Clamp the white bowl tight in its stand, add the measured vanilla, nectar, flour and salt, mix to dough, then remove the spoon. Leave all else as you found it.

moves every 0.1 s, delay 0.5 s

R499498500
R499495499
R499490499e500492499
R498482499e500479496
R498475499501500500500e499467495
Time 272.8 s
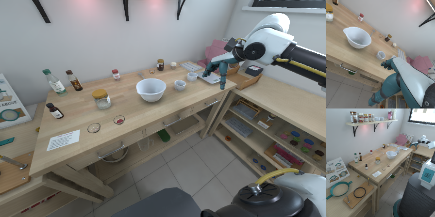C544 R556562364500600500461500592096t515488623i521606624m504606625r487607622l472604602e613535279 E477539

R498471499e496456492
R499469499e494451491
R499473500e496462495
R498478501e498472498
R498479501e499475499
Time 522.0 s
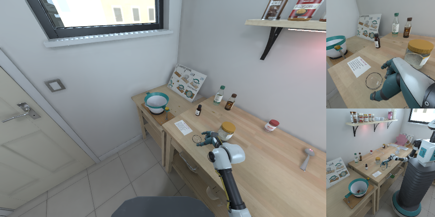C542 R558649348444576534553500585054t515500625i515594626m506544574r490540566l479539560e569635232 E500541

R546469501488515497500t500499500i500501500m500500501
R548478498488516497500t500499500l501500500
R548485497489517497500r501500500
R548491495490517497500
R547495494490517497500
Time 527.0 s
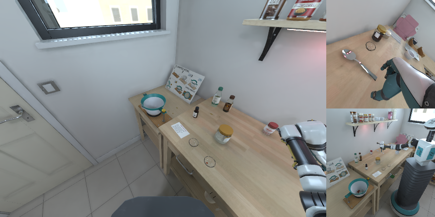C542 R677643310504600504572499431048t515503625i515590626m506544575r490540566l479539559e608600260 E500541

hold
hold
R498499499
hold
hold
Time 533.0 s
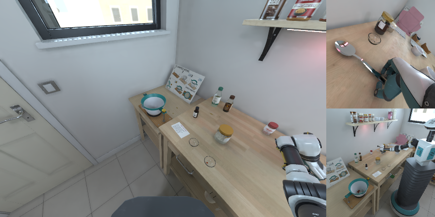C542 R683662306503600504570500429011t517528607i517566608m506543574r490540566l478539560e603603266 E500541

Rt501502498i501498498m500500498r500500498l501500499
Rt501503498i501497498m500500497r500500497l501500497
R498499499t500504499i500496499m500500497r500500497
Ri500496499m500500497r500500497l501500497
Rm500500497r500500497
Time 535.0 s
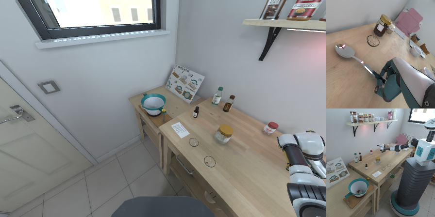C542 R682657306503600504570501429004t518532606i518559608m507544565r490542557l478541552e605602264 E500541

R494445520498485502500
R492449524498483502500
R490455525498481503500
R489464526498480503500
R488471526498480502500
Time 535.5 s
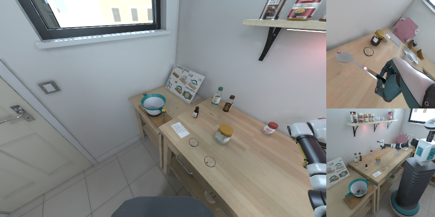C542 R682635308503600503574500433004t518532607i518558608m507544565r490542557l478541552e611595259 E500541

R488476526498480502500
R487479525498480502500
R486481525498479502500
R485483524498480502500
R484483524498480502500
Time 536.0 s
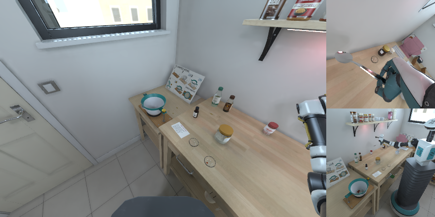C542 R678611320498600499591502459004t517532607i518558608m507544565r490542557l478541552e610589268 E500541

R483483523498480502500
R481482522498480503500
R480482520498480503500
R479482519499480502500
R477483518499480502500
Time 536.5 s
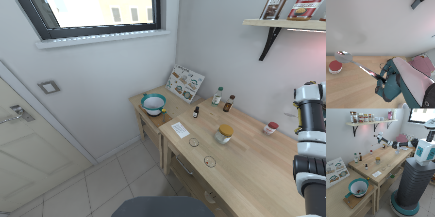C542 R672601333495600494600504493004t517532607i518558608m507544565r490542557l478541552e606587278 E500541

R476483517498480503500
R475484516498480503500
R475487516498479503500
R475491515498480502500
R474496514498480502500
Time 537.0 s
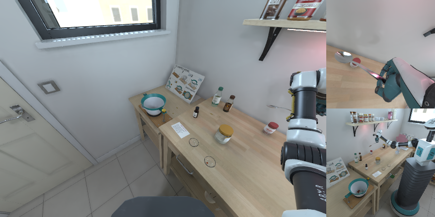C542 R663593344494599488596509528004t517532607i518558608m507544565r490542557l478541552e601584286 E500541

R473501513498480503500
R473509512498480503500
R474514511498481503500
R476519509498483502500
R480519506499486502500
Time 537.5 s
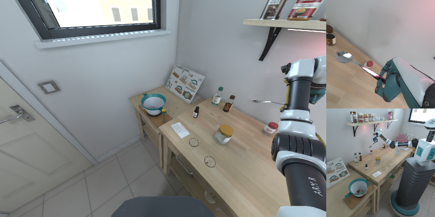C542 R651587353495598482579515559004t517532607i518558608m507544565r490542557l478541552e596581292 E500541

R486516503500490502500
R491509501500494501500
R496503500
hold
hold
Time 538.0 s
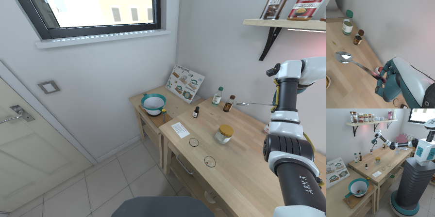C542 R638593359499597477554520581004t517532607i518558608m507544565r490542557l478541552e593585293 E500541

hold
B500500501
B502502508
B506504521
B510507536
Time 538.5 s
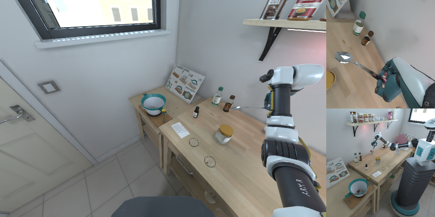C542 R634598360500597476546522586004t517532607i518558608m507544565r490542557l478541552e593589292 E500541

B514510549
R497499503499499500500 B517513559
B519515567
B520516571
B520516572
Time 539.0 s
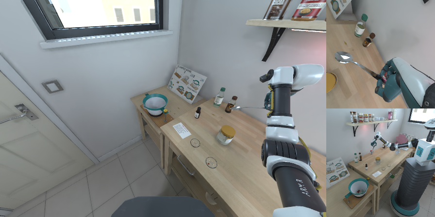C542 R634598361499597476546522586004t517532607i518558608m507544565r490542557l478541552e592589293 E500541

B519515571
B517513564
B516512555
B513509544
B508506530
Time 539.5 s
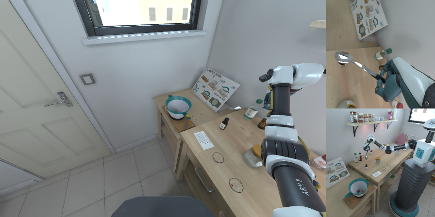C542 R634598360499597475545522586004t517532607i518558608m507544565r490542557l478541552e592588292 E500541

B504503516
hold
hold
hold
hold
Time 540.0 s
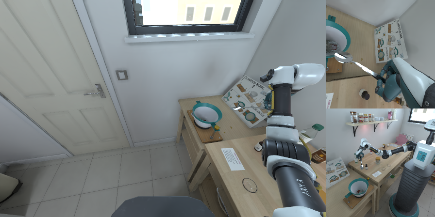C542 R635598360500597475545522586004t517532607i518558608m507544565r490542557l478541552e593588291 E500541

R496498501
hold
hold
hold
R498498499
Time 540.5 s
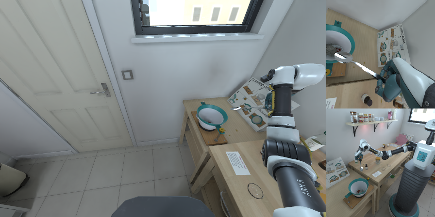C542 R635598360499597475545522586004t517532607i518558608m507544565r490542557l478541552e593589292 E500541

R494498503501496498500
R489498509502491495500
R484498514503487492500
R481497517504485490500
R479497519505483489500
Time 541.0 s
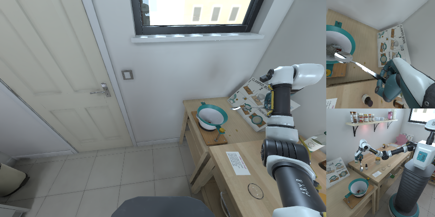C542 R634598360500597475545522586004t517532607i518558608m507544565r490542557l478541552e593589292 E500541

R480498519505483489500
R481498518504483490500
R481498518504483490500
R480498518504483490500
R480499518504482489500
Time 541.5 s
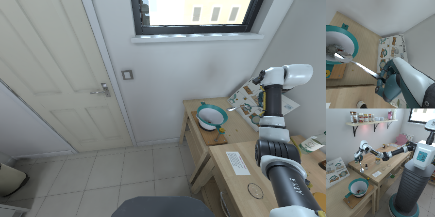C542 R629598366513597480532515593004t517532607i518558608m507544565r490542557l478541552e589592293 E500541

R480498518505483489500
R481499518505483490500
R481498518505483490500
R481499517504483490500
R481499517504483489500
